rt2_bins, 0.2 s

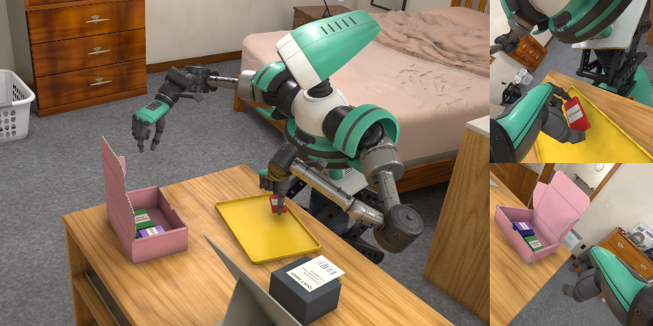R 588 -173 954, 22 10 -97, 93 29 24, 17, tips 15 24 125, 15 69 125, 6 43 74, -10 41 66, -21 39 60. L 343 139 868, -1 1 -100, 50 86 1, 48, tips 15 -4 125, 15 -89 126, 6 -45 63, -10 -43 56, -22 -42 51. Base. Camera 1216 1120 1717, -53 -69 -49, -82 57 7

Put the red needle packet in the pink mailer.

0 128 128 128 128 128 128 209 128 128 128 128 128 128 128 128 128 128 128 128 128 128 128 145 123 135 128 127 155 168 127 126 128 127 129 128 128 128 128 128 128 128 128 128 128 128 128 128
